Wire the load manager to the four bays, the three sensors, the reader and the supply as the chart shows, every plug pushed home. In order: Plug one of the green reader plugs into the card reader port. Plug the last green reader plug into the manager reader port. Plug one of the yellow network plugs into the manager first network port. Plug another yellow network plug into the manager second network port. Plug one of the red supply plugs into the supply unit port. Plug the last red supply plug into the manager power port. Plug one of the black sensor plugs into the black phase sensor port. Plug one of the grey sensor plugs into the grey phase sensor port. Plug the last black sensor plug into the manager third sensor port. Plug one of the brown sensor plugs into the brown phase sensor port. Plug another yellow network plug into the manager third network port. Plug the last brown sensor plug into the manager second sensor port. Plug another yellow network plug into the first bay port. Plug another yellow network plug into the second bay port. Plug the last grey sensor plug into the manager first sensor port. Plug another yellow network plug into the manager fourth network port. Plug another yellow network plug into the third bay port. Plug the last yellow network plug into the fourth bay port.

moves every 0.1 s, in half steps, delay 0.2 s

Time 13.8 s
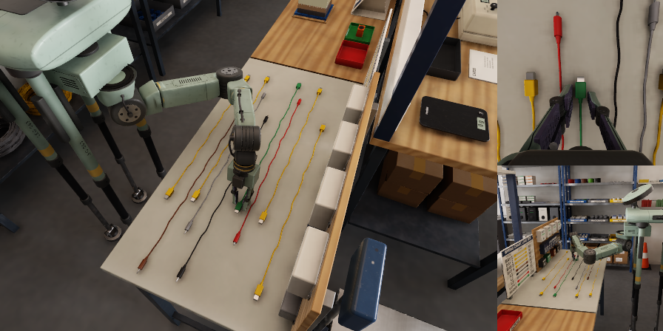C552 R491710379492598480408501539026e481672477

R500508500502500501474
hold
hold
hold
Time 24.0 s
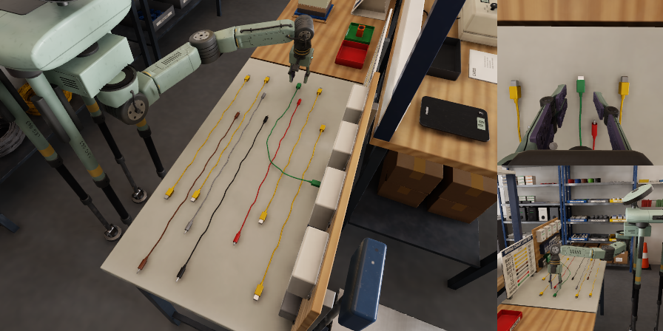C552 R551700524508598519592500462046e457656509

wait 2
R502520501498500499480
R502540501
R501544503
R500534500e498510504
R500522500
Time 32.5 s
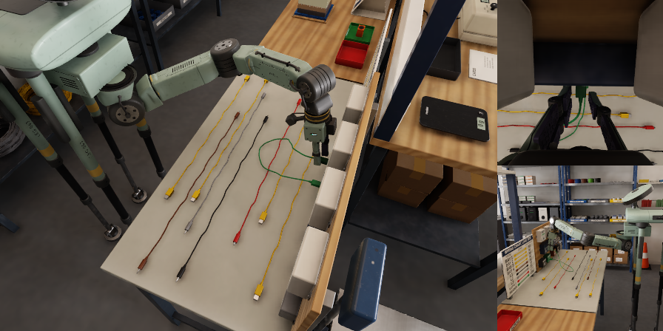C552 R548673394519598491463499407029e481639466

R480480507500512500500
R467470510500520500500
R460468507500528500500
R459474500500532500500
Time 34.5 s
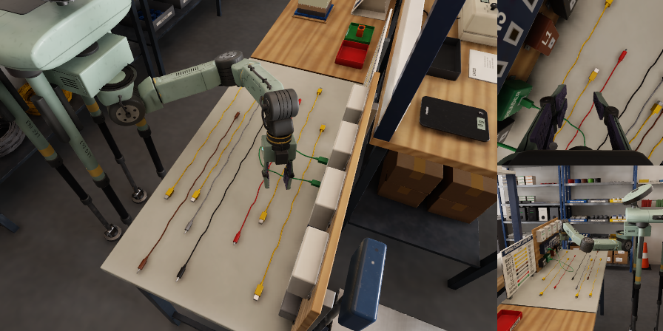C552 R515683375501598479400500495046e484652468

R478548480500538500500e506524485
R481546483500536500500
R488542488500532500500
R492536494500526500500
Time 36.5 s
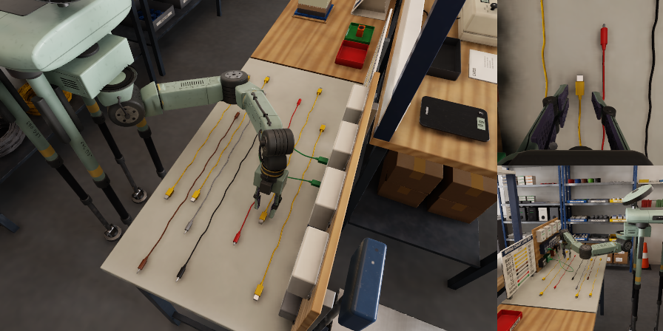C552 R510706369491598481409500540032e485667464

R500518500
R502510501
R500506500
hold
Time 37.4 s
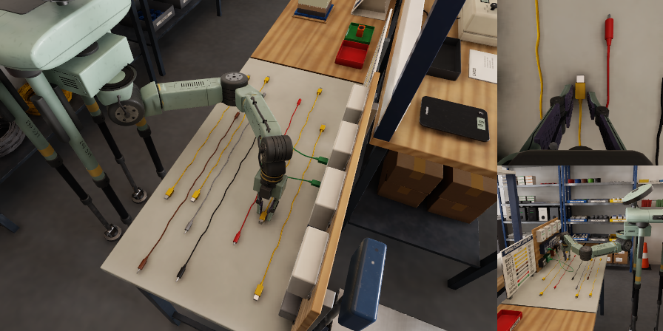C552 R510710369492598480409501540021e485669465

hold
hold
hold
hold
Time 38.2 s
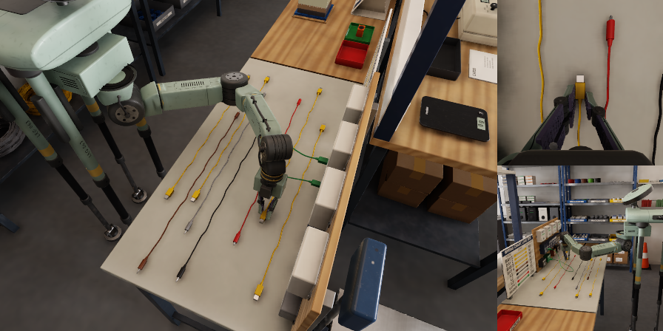C552 R510707370493598481406500535016e485667465

R510446513500466500500
R512452514500464500500e495462511
R514458517500464500500e495462513
R516462520500464500500
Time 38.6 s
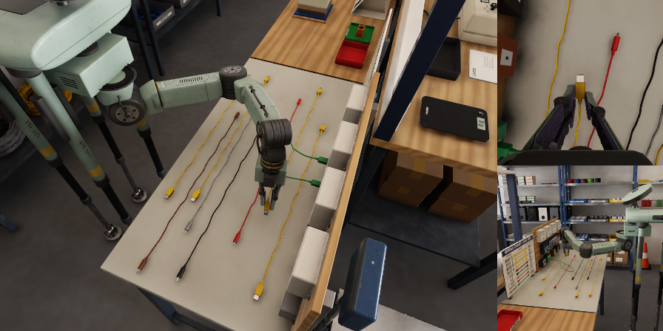C552 R512696372498598479401500510016e485660467

R517466520499464502500
R516470520500464500500
R517470520500464500500
R517470522500464500500
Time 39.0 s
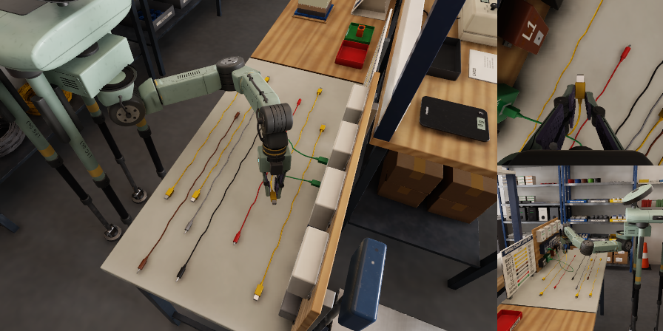C552 R516688376504598479401500483016e483655470

R518470523500464500500e493474512
R517472520500464500500e491468511
R517470520500464500500e492472508
R517472520500464500500e493476506
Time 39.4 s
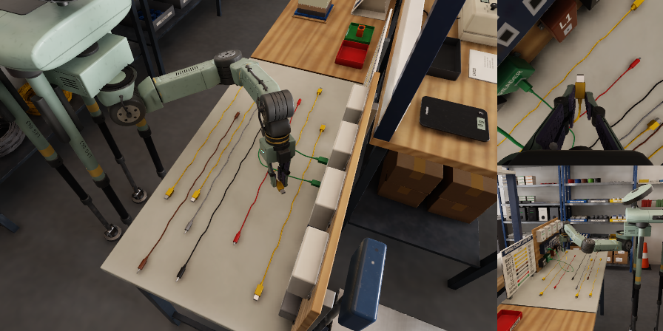C552 R519682381509598481410500457016e482650472

R520472519500464500500
R522476516500464500500
R525476513501464498500
R528480510501464498500
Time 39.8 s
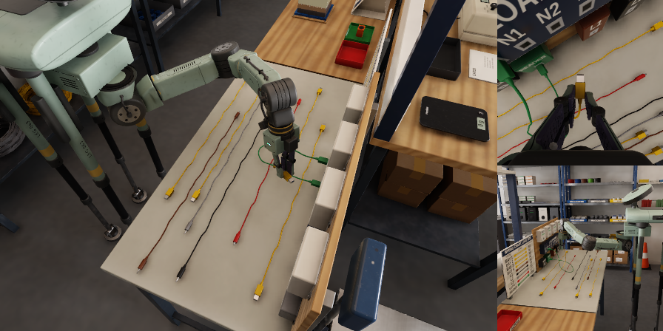C552 R524676385514598484425500434016e480645473

R534484506500464500500
R537490500500466500500
R537496494500468500500e504484476
R536498491501474498500
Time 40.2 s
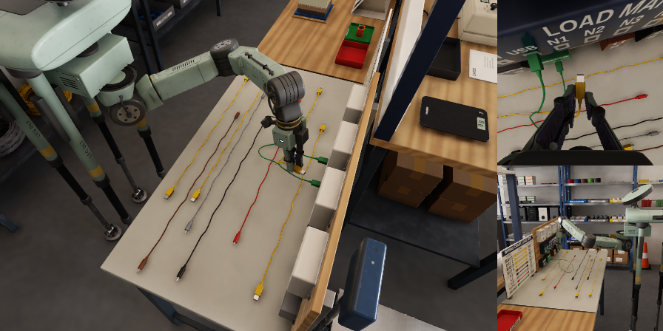C552 R531673387517598488445500417016e481642470

R529500493501482498500
R520502493500488500500
R515504495500490500500
R509502495
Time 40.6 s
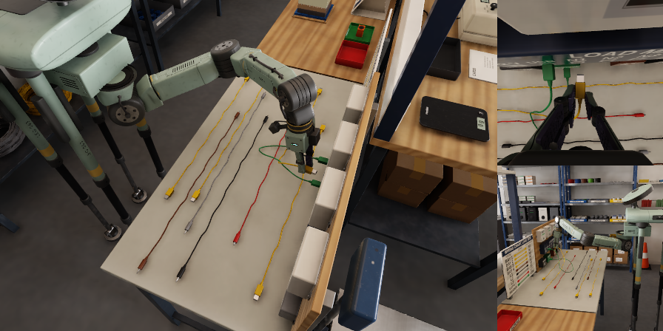C552 R537673385519598492458500409016e482640464

R506500496499496497500
R505500498
hold
hold
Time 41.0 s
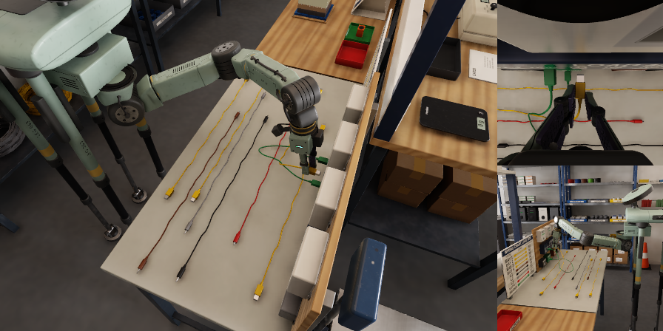C552 R539673384520598492461500408016e482640463

hold
hold
R500500500499500502500
hold
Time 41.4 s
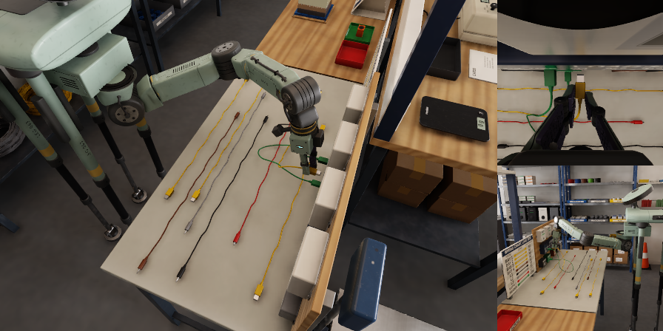C552 R539673384520598492461500408016e482640463

hold
hold
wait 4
R506500496502498501500
R511500494503496499500
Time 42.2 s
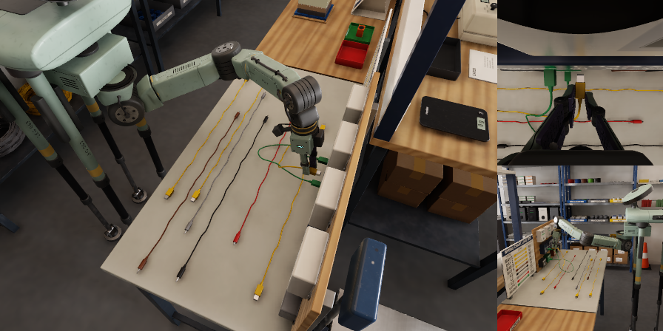C552 R539673384519598492461500408016e482640463

R513500495
R513500495
R513500495
R511500494498500499500
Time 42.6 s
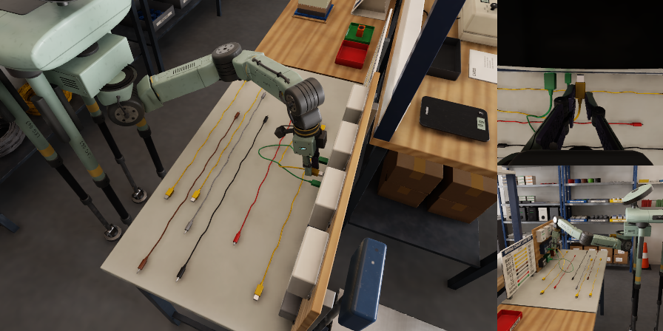C552 R541673383520598493463501407016e483640460

R514502493497500497500
R514502493
R517502492
R517502492
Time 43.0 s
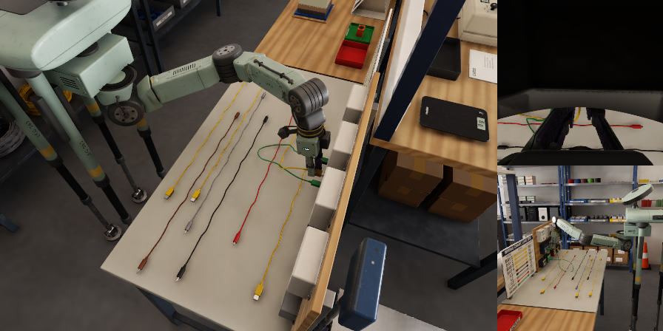C552 R543673383520598493463501407016e483640459

R506500496
R500500500501500498500
R498500499500500500500e497492503
hold
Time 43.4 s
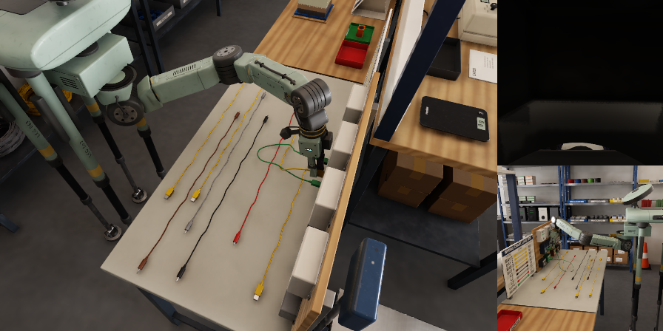C552 R544673382520598493463501407016e484640458

hold
hold
hold
hold
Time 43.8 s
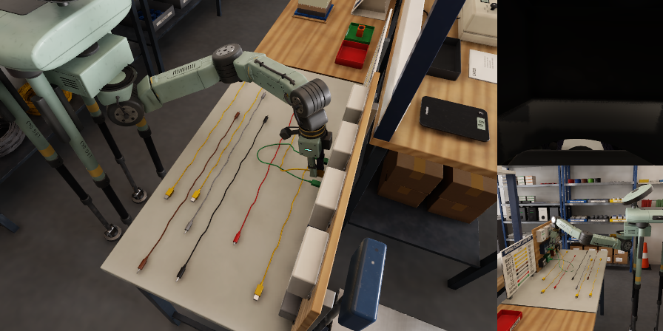C552 R544673382520598493463501407016e483639458

R498500499500500500512
hold
R500500500
hold
R494492504500506500500
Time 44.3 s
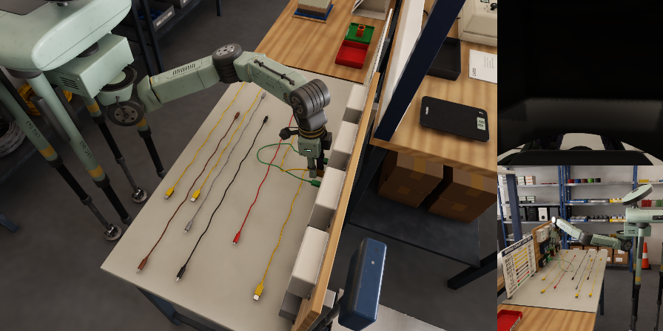C552 R543673382520598493463501407027e483639458

R480480507500512500500
R469472506500520500500
R461470499500526500500
R460474487499530502500
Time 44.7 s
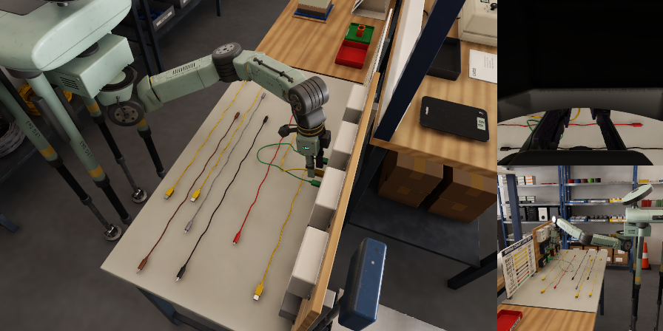C552 R541670383520598492458501409028e482638461

R463486475501530503500
R466498462502530501518e502496486
R470510448500530500500
R471516440500530500500
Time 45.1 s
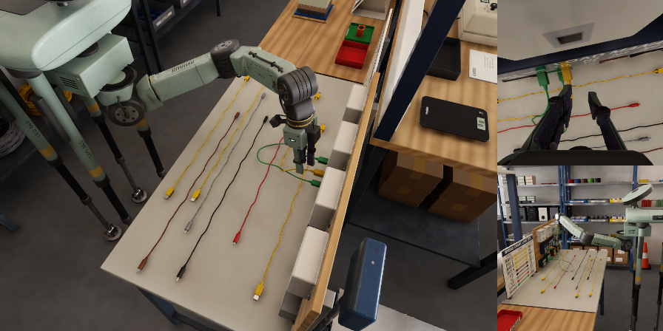C552 R533666379517598488439501421028e482637461

R472522434499532502500
R474524434499532502500
R474524433500532500500e508514460
R472524432500532500500e506508455
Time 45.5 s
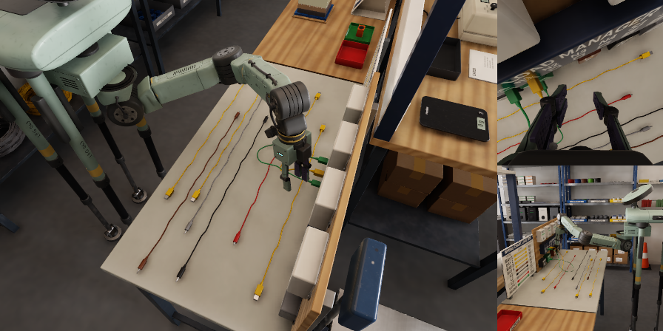C552 R526670366513598484422500437046e485641452

R471524431500532500500e505510452
R471524429500532500500e505516448
R471524429498532499500e505516448
R470526428498534499500e503516447
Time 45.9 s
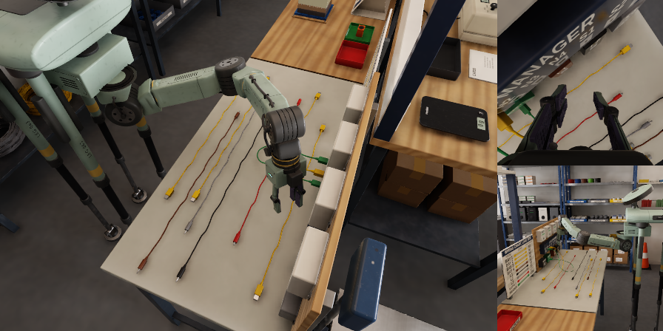C552 R520675351509598482409501458046e486643442

R470526427500534500500e498516443
R470526427500534500500e496516438
R470524427500534500500e492514436
R471524429498534499500e492516438
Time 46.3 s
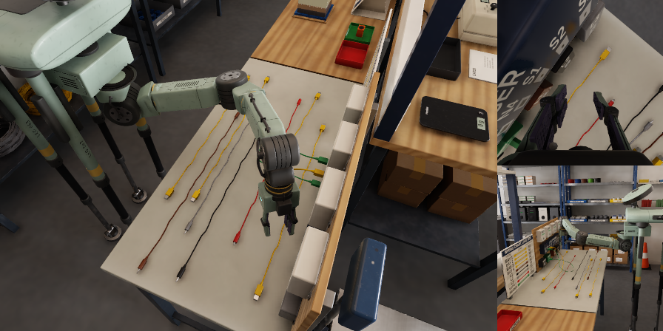C552 R514680336504598480402500482046e486646429

R472528432498534499500e489514439
R475536442500536500500
R481542453500536500500
R486548466498534499500
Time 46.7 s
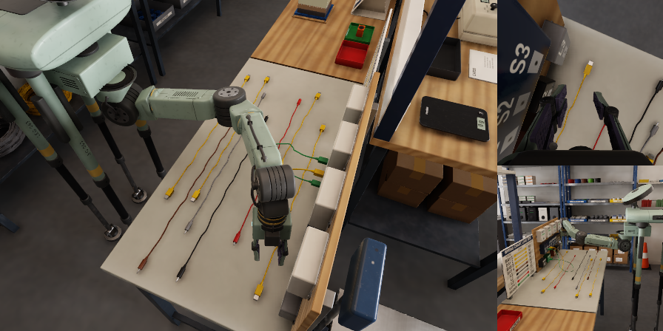C552 R508686321499598480400500508046e483650415

R492546479498528499500
R496538490500522500500
R498528495500516500500
R499518497500510500500
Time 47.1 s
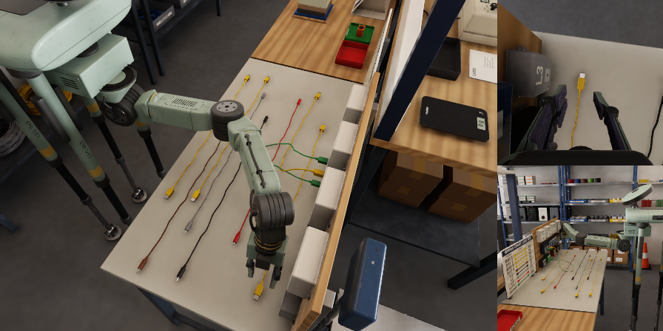C552 R505696314494598481405500531046e482656410

R500512500498506499500
R500508500500504500500
R500504500500504500500
R498502499
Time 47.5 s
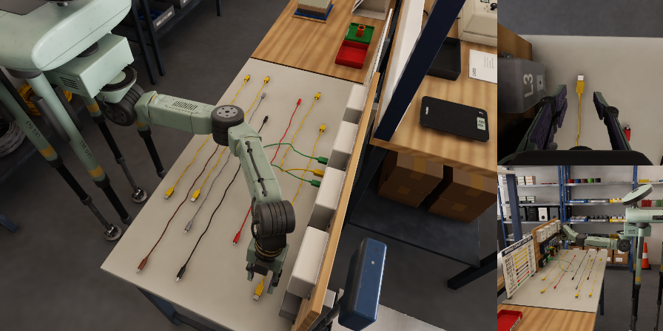C552 R505700314492598481407500538046e482657409

hold
hold
hold
hold
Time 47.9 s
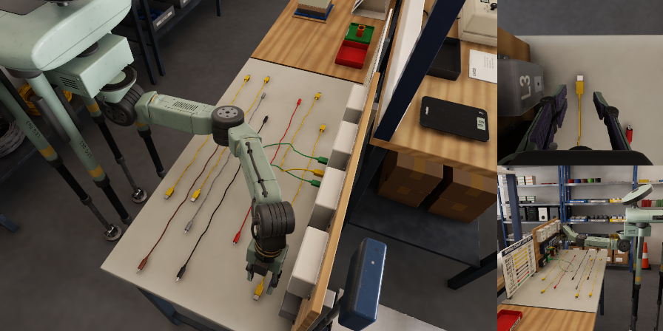C552 R505700314492598481408500539046e482658409

hold
R502520501500500500479e501506507
R502540501e503514508
R502544501499502502500
R500534500
R499524502
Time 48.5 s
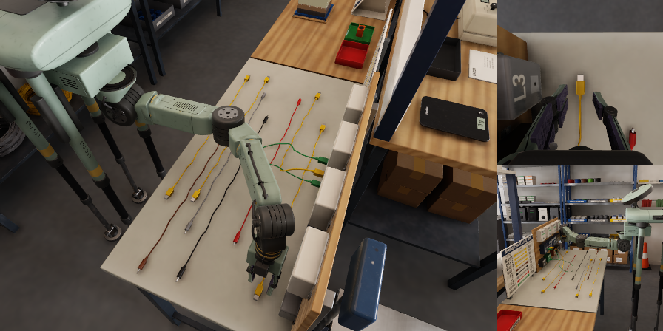C552 R505706314492598481408500539036e483660410

R500516500
R500510500
R500506500
hold
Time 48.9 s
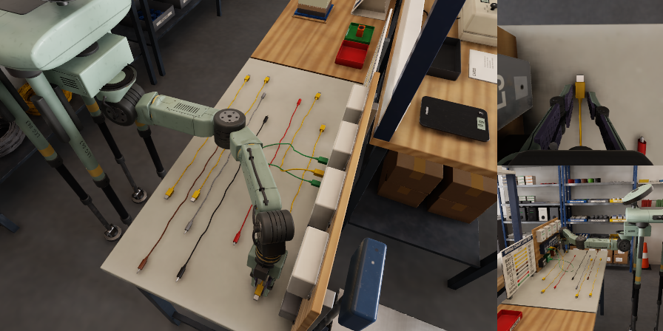C552 R505710314491598481408500540025e483663411

hold
R500504500500500500475
hold
hold
hold
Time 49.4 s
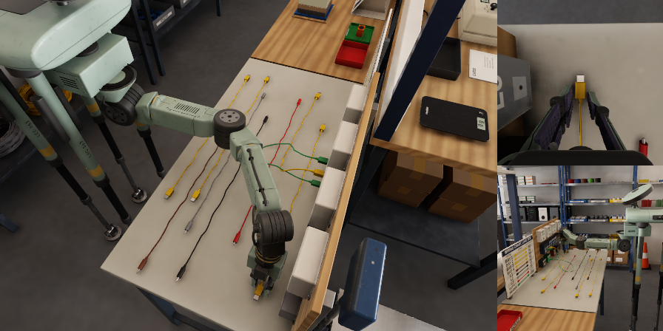C552 R505710314492598481408501540022e483663411

hold
hold
hold
hold
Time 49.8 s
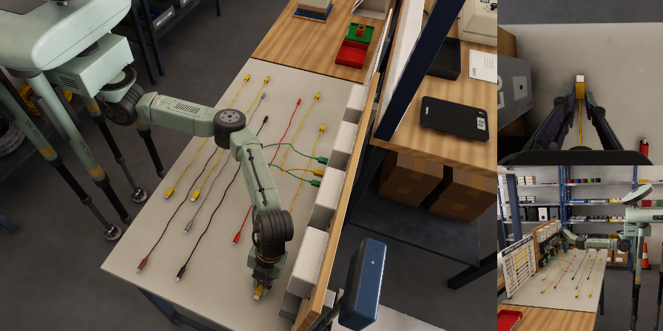C552 R505710314492598481408500540016e483663411

R500484500500492500500
R499460502500482500500
R502436505500474500500
R504426510501468503500e499456506
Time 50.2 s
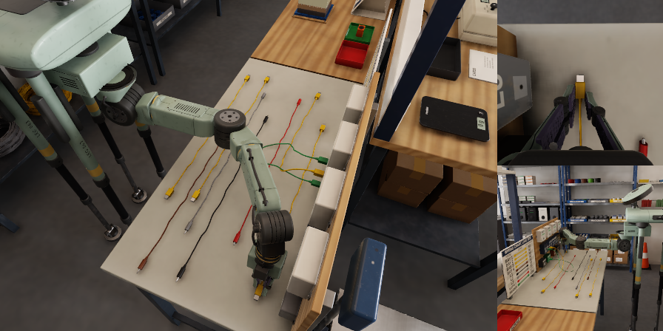C552 R505708314493598480407500536016e483661411

R507430520501466503500e502454516
R513440531500466500500
R516452544500464500500
R519462552500464500500
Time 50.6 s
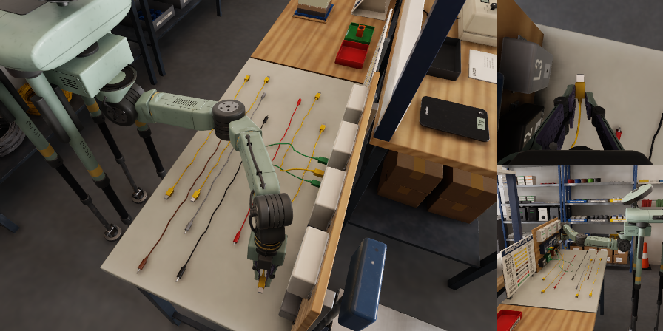C552 R506694317497598479401500513016e484652416

R523472558500464500500
R524476560502464501500e507482555
R524476562502464501500e504480556
R524476562500464500500e503482554
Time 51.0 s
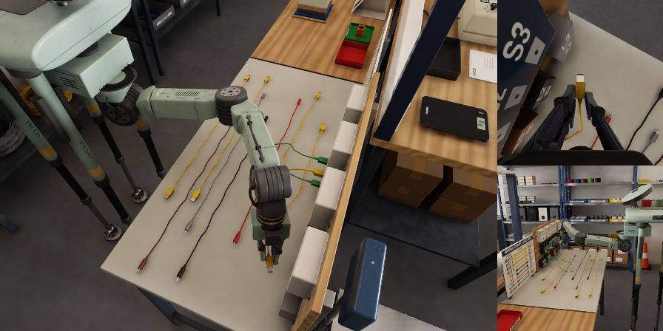C552 R511686329503598479401500486016e486649427

R524476562499464502500e501486553
R525476565501464503500e500486552
R523476564502464501500e498482547
R523476564502464501500e496482546
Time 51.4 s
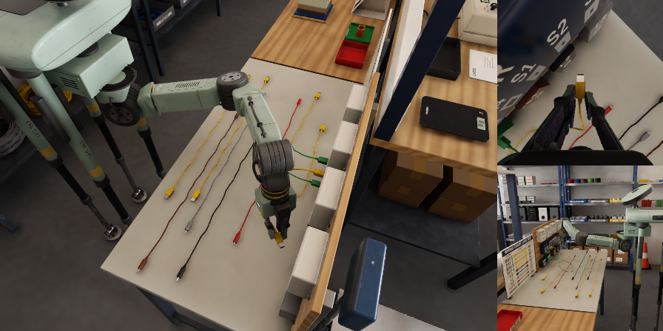C552 R516681342508598480409499460016e486645439

R523476564500464500500e496486546
R525474565500464500500e494484545
R524476562502464501500e492482540
R524478560502464501500e491484537
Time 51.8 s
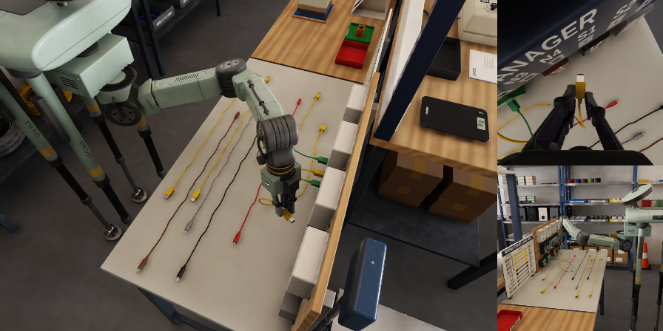C552 R521675356513598483423499436016e485642449

R528482557500464500500e490484533
R528488551500464500500e491484527
R529496539502468501500
R527504523502474501500
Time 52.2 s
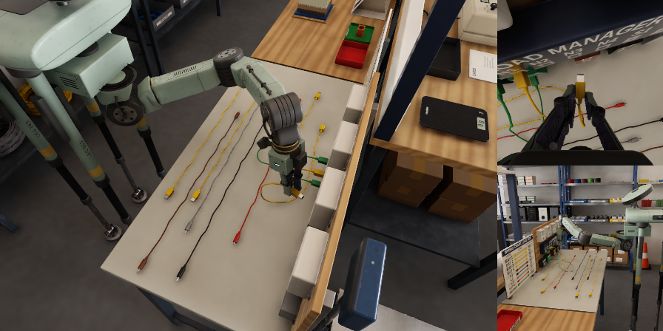C552 R527671369517598487442499418016e483639457

R524508510500482500500
R518510503501488498500
R512508498501492498500
R508506497500494500500
